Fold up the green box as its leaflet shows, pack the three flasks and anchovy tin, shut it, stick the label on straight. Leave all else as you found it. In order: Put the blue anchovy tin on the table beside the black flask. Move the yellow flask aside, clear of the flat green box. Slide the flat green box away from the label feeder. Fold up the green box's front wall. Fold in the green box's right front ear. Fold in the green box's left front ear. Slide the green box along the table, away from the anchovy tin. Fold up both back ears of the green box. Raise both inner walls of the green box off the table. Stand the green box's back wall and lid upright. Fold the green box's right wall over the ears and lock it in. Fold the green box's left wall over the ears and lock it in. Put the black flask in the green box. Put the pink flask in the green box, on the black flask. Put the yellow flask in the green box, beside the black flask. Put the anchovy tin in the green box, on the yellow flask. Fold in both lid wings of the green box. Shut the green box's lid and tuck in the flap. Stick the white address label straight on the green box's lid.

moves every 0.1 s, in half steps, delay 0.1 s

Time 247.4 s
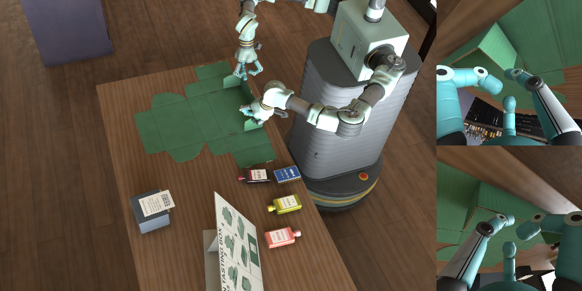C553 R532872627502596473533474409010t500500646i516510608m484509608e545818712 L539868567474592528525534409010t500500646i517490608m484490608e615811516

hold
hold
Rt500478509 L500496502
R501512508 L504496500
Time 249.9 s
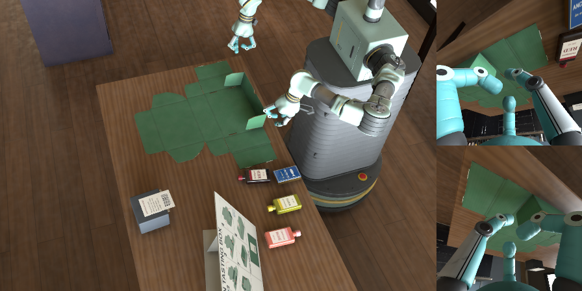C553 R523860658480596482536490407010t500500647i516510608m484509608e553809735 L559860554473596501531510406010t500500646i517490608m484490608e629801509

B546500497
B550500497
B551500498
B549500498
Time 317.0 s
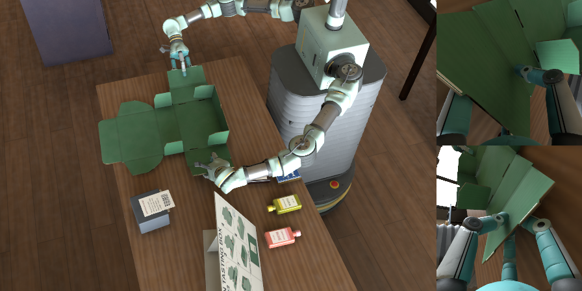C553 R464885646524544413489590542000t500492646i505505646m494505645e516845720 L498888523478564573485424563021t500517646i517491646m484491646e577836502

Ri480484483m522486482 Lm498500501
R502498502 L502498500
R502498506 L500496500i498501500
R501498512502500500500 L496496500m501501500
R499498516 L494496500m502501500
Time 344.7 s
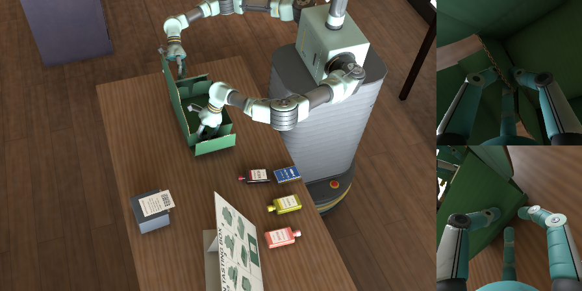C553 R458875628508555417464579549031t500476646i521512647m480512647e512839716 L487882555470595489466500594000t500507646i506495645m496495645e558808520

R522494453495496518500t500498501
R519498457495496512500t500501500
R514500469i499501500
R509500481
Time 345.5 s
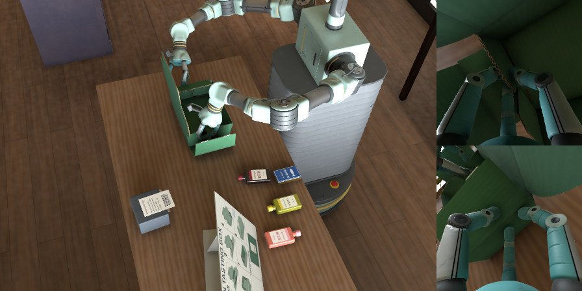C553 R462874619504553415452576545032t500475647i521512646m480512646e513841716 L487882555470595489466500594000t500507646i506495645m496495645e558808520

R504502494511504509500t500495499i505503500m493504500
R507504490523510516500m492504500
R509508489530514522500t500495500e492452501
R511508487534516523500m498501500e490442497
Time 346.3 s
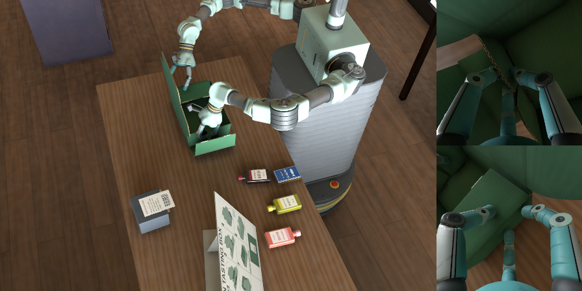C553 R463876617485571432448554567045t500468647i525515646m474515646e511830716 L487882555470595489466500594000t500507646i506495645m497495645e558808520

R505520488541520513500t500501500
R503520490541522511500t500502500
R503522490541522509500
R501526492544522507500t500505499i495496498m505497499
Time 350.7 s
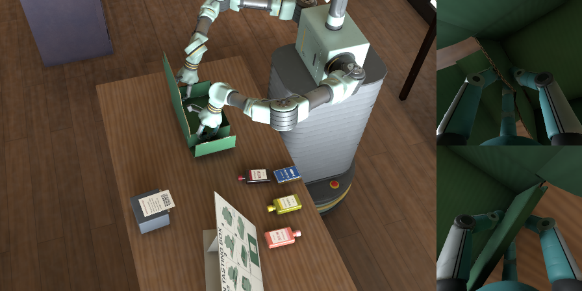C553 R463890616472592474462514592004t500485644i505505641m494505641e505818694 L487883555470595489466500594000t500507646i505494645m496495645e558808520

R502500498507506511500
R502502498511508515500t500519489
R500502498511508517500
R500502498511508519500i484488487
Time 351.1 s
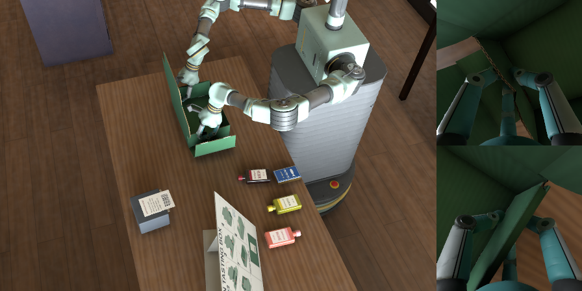C553 R463891616467592478464510593004t500485645i505505642m494505641e505817693 L487883555470595489466500594000t500507646i506494645m496495645e558808520

R500502498511506519500
R502506500509506519500
R504512500507506519500t500518490
R504516500505506518500t500519489i482487485m517488486
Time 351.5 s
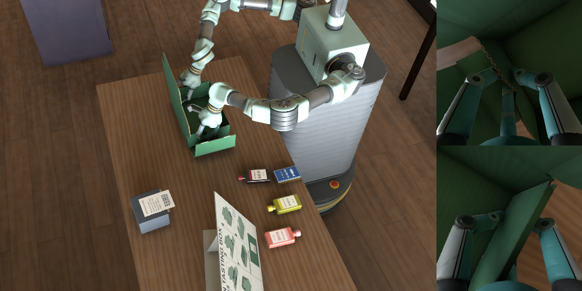C553 R462891616458589484467501594004t500486644i505505642m494505641e505815689 L487883555470595489466500594000t500507646i506494645m496495645e558808520

R504520500503506516500t500521487i479485482m520486483
R502520502t500524485i476484478m523484480
R502520502502502506500t500525484i475483476m524484478
hold
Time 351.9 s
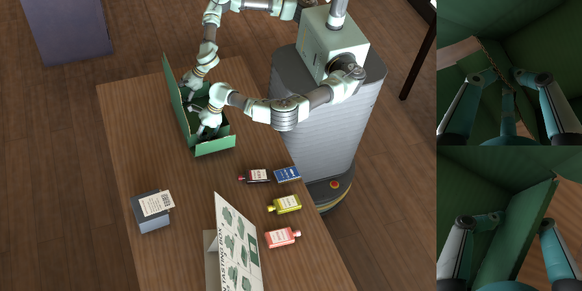C553 R462892616449585487470496595003t500486644i505506642m495506641e505815687 L487883555470595489466500594000t500507646i506494645m496495645e558808520

hold
hold
hold
R502510502500498496500t500513493i486490490m513491491
R502502500499496490500t500499500i499500500m501500500
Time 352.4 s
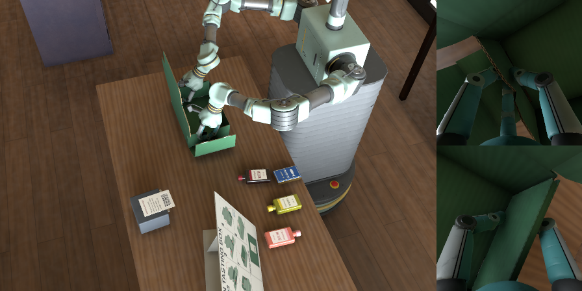C553 R462892616449585487470496595003t500487644i505506642m495506641e505815687 L487883555470595489466500594000t500507646i506494645m496495645e558808520

R502494500497496488500t500498500i501500500m499501500
R502486498497496488500t500497500i502501500m498501500
R502480498497496490500t500497500i502501499m497501499
R504476498499498492500t500491501i511504501m491504501
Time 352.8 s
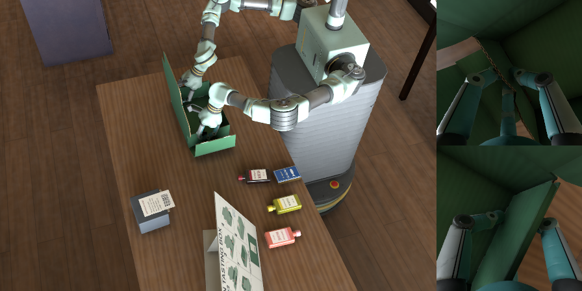C553 R463891615456588486468499595010t500483644i508508643m492509642e505814688 L487883555470595489466500594000t500507646i505494645m496495645e558808520

R506476500500498494500t500490502i516506503m486505503e502480498 L504506500
R506478500t500492502i518506504m483505505e501482490
R504484500502500496500i510503502m490503503e501490492
Ri503501501e500498496
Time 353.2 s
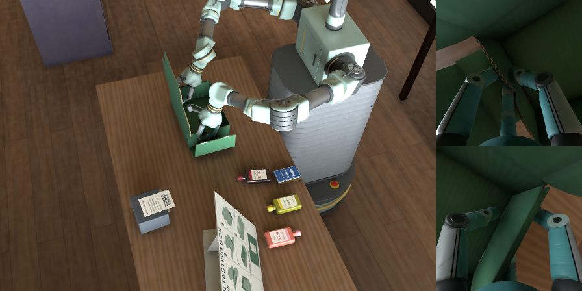C553 R463888615458589485467500594036t500474646i523514646m479513646e505812688 L487883555470595489466500594000t500507646i506494645m496495645e558808520

hold
R502498502500500500500t500499500
hold
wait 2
Rm500500501
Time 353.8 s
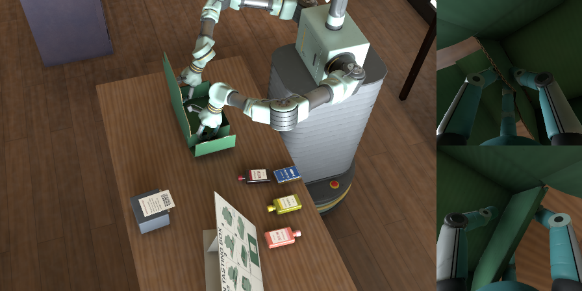C553 R463887615459590486467500594039t500473646i524514646m476514647e505811688 L487883555470595489466500594000t500507646i506494645m496495645e558808520

hold
R498498502
R498498504
hold
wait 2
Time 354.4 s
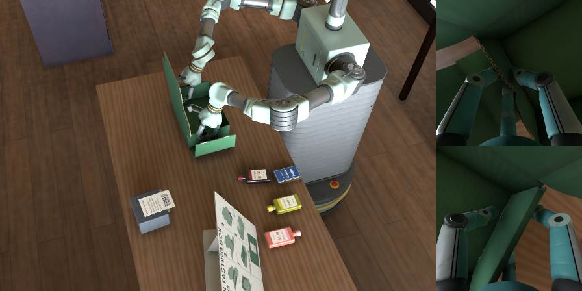C553 R463887616459590486467500594039t500473646i524514646m476514647e505811688 L487883555470595489466500594000t500507646i506494645m496495645e558808520

R514466505505500488500
R527436508508500477500
R539410511511500467500
R545410509513500463500
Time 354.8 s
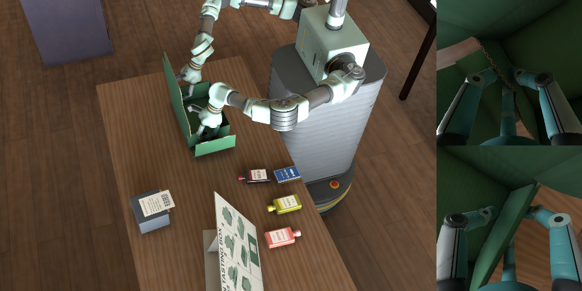C553 R466881617467594489467500594039t500473646i524514646m476514647e506806688 L487883555470595489466500594000t500507646i506494645m496495645e558808520

R548422508513500461500
R546438501515500459500
R545458493513500459500
R541472485513500461500
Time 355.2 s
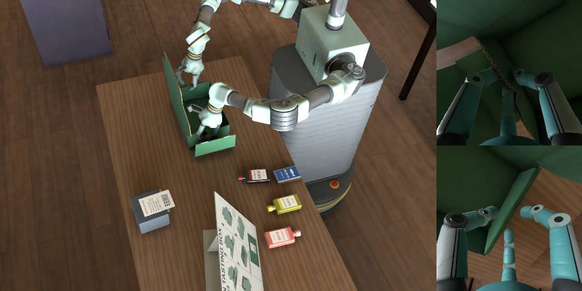C553 R472871618485599495467500594039t500473646i524514646m476514647e507800686 L487883555470595489466500594000t500507646i506494645m496495645e558808520

R531484484510500473500
R519492489505500484500
R508496497
hold
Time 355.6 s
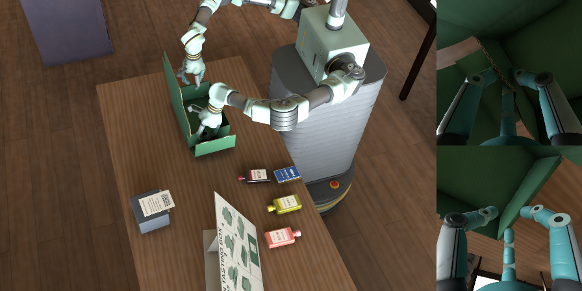C553 R477869616499600500467500594039t500473646i524514646m476514647e508798679 L487883555470595489466500594000t500507646i506494645m496495645e558808520

hold
R502506502
R502514502
R502522502
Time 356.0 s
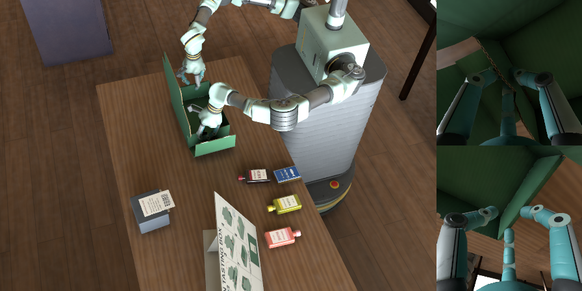C553 R477869616500600500467500594039t500473646i524514646m476514647e508799679 L487883555470595489466500594000t500507646i506494645m496495645e558808520

R502522502
R502522502
R502526500
R500530500i500500501
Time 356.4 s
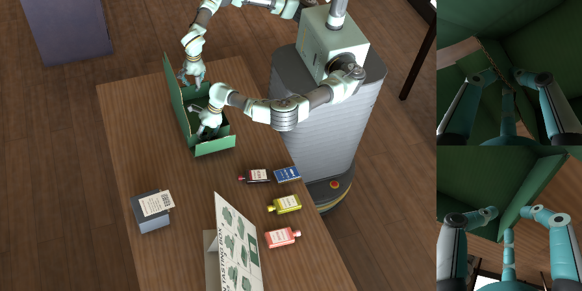C553 R478871616500600500467500594038t500473646i524514646m477513646e508800679 L487883555470595489466500594000t500507646i506495645m496495645e558808520

R500532500m499501501
R500534502
R502534502500500498500m500501502
Ri501500502
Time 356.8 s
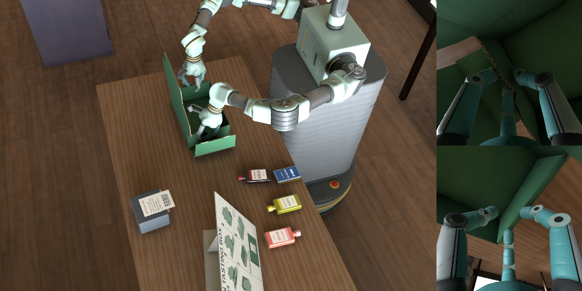C553 R477871616499600500467499595039t500473646i523514645m475513645e507800678 L487883555470595489466500594000t500507646i506495645m496495645e558808520

hold
Rm501502503
Ri502501503m501502504
hold
Ri502501503
hold
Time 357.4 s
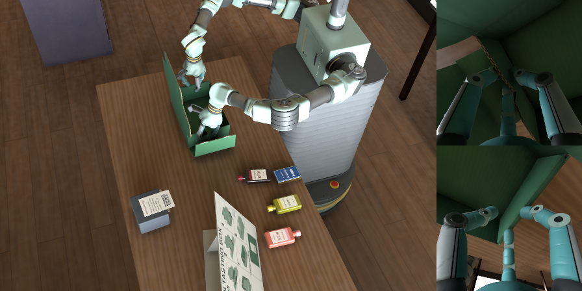C553 R478871616499600501468499595039t500473646i523514646m476513646e507800678 L487883555470595489466500594000t500507646i506495645m496495645e558808520

R500528502i502500503 Lt500484490i481512486m518512486
R500514502i503500503m500502504 Lt500501500i499500500m501500500
R502500502 Lt500501500i501499500m499499500
R502486502m500502503 Lt500502500i502499500m498499500
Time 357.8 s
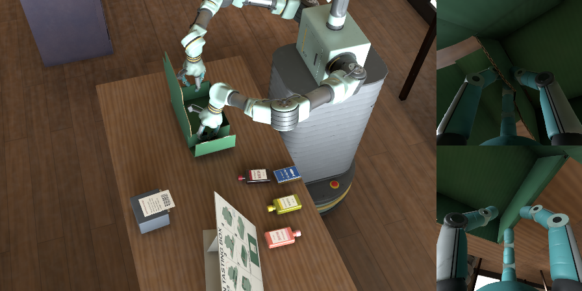C553 R478871616500600501468499595038t500473646i523514647m477513648e508800677 L487883555470595489467500594002t500510646i507493646m495494646e558808520

R502472502 Lt500503499i503499499m498499499
R502458502m499502501 Lt500508500i506497500m493497500
R504452502i500500499m499500499 Lt500516500i514494500m487494500
Ri498500498m500499498 Lt500512501m487495501
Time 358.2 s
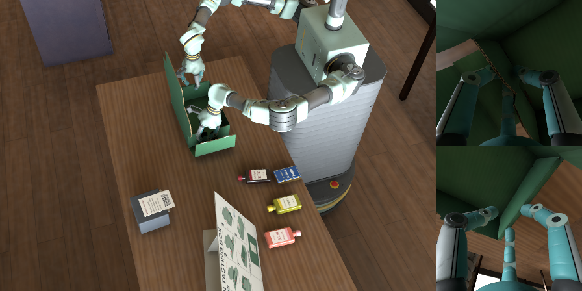C553 R477867616500600501467500594040t500473646i526514649m476515649e508798678 L487884555471595489467500594011t500515646i511491646m491492646e558808520

Rm500499498 Li508497501
Rm500499498
Lm498499500
hold
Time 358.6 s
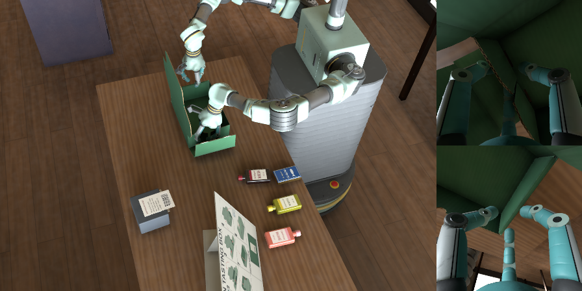C553 R477864616500600500467500594039t500473646i524514647m477514647e509796679 L487884555471595489467500594033t500525647i521487647m480488646e558808520

R502500494500500502500t500503501i497498500m503498500 L504490500t500499500i500501500m499500500
R505510466497500510500t500503499i494497498m505497498 L508456497504500498500
R505526432495500518500t500512496i483490492m516491493 L515416491506502496500
R508546416492500521500t500504499i495497498m504498499 L522386478514504495500
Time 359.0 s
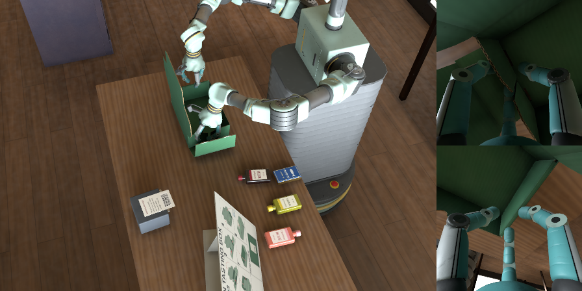C553 R477865614498600500467500595032t500475646i520512646m480512646e509796678 L488881555471595490467500594032t500524647i521488647m479488646e559807519

R508564418493500519500t500509497i490494495m510494496 L529380464522506496500
R509578438493500514500t500495503i508505504m492504504 L532392450532508498500
R507588456495500510500t500495502m493504503 L535408440538510503500
R508588473i509505504 L537430433544510505500
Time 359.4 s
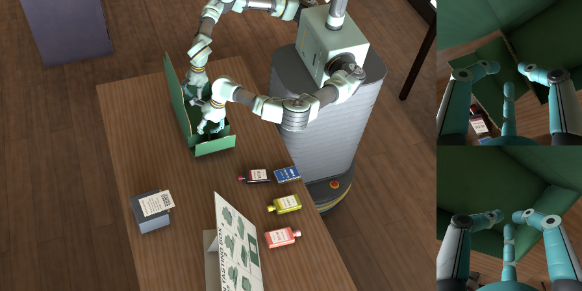C553 R478875601489599496467500595019t500480645i514508644m485508644e508801670 L492864550473596503470489595032t500524647i521488647m479488646e567800513

R507582482 L537450431546510505500
R505568490 L538472427548510506500
R504556496 L538488425546510507500
R502546500 L536506422543510511500
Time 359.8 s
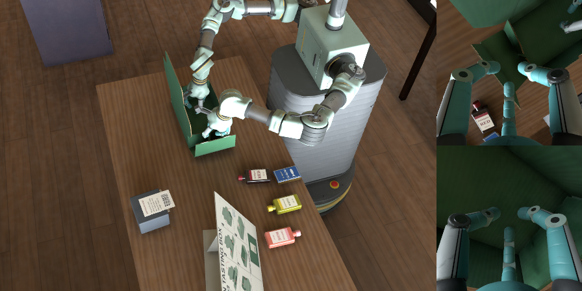C553 R479888598487599496468500595031t500476646i520512646m479512646e507810666 L497856539471592528475465590032t500524647i521488647m479488646e580804502

R502538502 L532522422539508513500
R502524502 L524542426537508515500
L513562431537508513500
Rm497500503 L498584444539506509500
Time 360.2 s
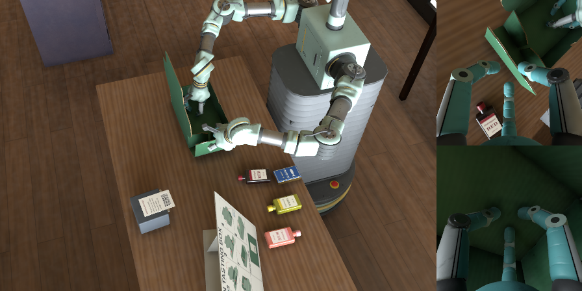C553 R479892598486599495468500595030t500476646i520512646m481512644e506813665 L502859528467581548483445581032t500524647i521488647m479488646e591813495

R500520502t500502500i497498499m499499502 L487598457542506505500
Rt500505498i492496497m503497500 L480604474544506499500
Rt500509497i488493495m508494498 L475602488544506495500
L470596502543504491500
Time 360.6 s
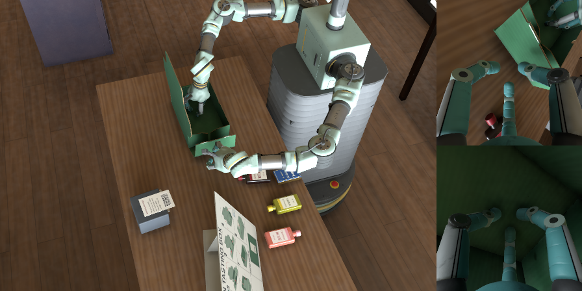C553 R479892597487599495467500595024t500478645i516509645m484511644e506813665 L500874521467567566487427567032t500524647i521488647m479488646e590826495

Rt500505499i496498498m502497499 L467586512539502489500
Rt500500501i503502501m498500501 L475558514529500490500
Rt500498502i506503503m496502503 L485530513
Rt500495503i506504503m495503503
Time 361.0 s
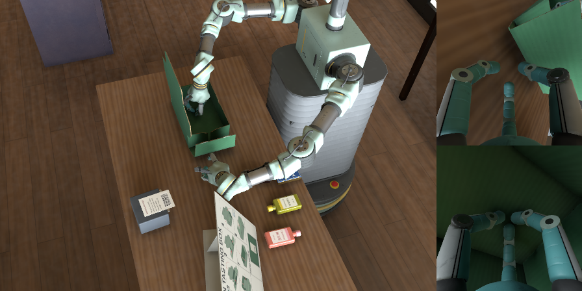C553 R479893597487599494467501594012t500484643i511507643m488507642e506814665 L496887522472554579483416551032t500524647i521488647m479488646e576838503

Rt500494503i505503502m494504503
Ri504502501m493504503
Rt500494503m493505504
Ri502501501 L499498510
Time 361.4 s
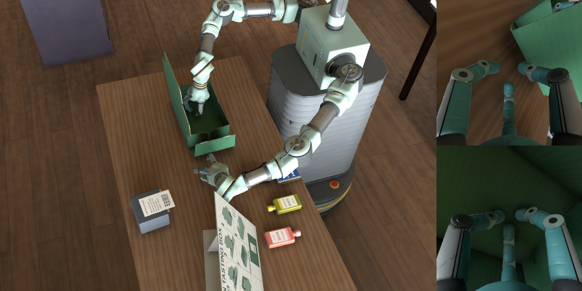C553 R479893597486599494467501595018t500484643i517510645m488507642e506814666 L495887522472553580482415550032t500524647i521488647m479488646e574840505

Ri502501501m493505504 L490496523
L483496537
Rt500494503 L478494547
Rm492505504 L478490547
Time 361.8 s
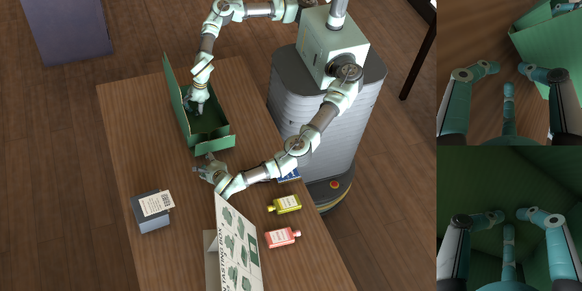C553 R479893597486599494467501595018t500483643i518510646m487507642e506814666 L494887525472553580482415550032t500524647i521488647m479488646e574840506

L481484545
L485474539498500502500
Rt500493503 L489466537494500506500
L491460537489500511500t500502501
